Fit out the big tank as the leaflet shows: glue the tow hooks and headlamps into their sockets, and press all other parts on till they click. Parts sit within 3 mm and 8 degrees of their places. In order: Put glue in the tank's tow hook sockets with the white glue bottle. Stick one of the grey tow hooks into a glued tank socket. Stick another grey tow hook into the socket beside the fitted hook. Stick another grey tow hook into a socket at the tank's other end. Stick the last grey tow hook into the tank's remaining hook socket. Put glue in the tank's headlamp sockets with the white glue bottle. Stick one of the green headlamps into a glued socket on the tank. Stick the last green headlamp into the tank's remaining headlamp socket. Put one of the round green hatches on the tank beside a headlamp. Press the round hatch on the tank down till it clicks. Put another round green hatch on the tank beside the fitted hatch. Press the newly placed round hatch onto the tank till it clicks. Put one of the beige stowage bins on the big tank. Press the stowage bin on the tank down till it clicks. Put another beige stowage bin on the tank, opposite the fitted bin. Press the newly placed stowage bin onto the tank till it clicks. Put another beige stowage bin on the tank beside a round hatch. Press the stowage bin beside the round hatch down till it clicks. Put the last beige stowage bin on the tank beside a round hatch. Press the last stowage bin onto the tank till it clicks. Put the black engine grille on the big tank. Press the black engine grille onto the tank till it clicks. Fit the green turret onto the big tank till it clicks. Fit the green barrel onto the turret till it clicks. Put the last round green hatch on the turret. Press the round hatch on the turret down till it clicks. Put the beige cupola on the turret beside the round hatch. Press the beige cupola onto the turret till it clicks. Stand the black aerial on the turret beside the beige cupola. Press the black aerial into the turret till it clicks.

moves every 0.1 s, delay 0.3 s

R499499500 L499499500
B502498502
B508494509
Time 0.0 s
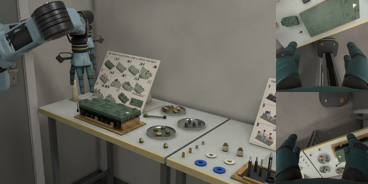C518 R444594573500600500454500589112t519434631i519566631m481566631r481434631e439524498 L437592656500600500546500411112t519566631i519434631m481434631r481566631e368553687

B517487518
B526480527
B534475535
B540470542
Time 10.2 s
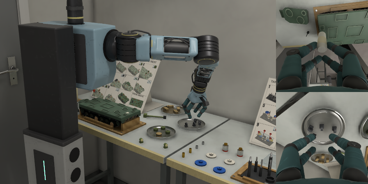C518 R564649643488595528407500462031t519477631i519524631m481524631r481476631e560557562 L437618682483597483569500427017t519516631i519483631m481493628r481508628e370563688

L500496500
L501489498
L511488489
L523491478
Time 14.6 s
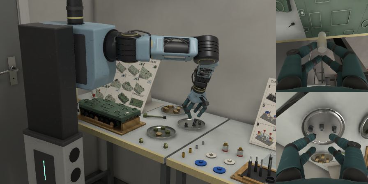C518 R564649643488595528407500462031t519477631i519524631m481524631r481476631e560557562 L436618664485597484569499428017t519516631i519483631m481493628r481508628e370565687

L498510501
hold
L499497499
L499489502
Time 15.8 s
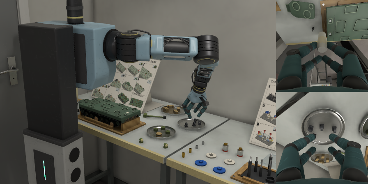C518 R564649643488595528407500462031t519477631i519524631m481524631r481476631e560557563 L427615687484597483569499428017t519517631i519483631m481493628r481508628e361561684

L457499569
L450501561
L449505546
L455511532
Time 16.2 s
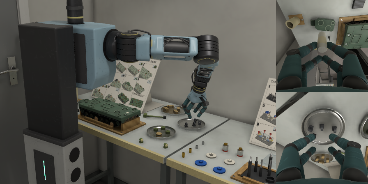C518 R564649643488595528407500462031t519477631i519524631m481524631r481476631e560557563 L420614715484597482569498428017t519517631i519484630m481493628r481508628e363560686

L471520517
L485527507
L496533501
L499534499
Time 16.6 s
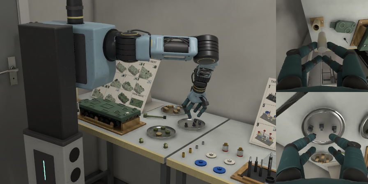C518 R564649643488595528407500462031t519477631i519524631m481524631r481476631e560557563 L404615733484597483569498428017t519517631i519484630m481493628r481508628e362560685

L500527498
L499518498
L500509498
L500503499
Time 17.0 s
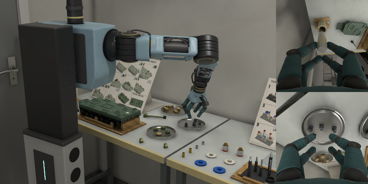C518 R564649643488595528407500462031t519477631i519524631m481524631r481476631e560557563 L400626735483597483569499427017t519517631i519484630m481493628r481508628e362563685

hold
hold
hold
hold
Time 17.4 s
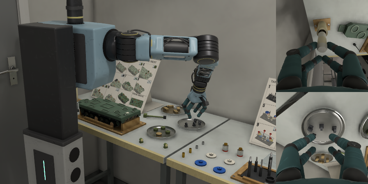C518 R564649643488595528407500462031t519477631i519524631m481524631r481476631e560557563 L400631735483597484569500427017t519517631i519484630m481493628r481508628e362564685

hold
hold
L500498499
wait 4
L499501498502500498500
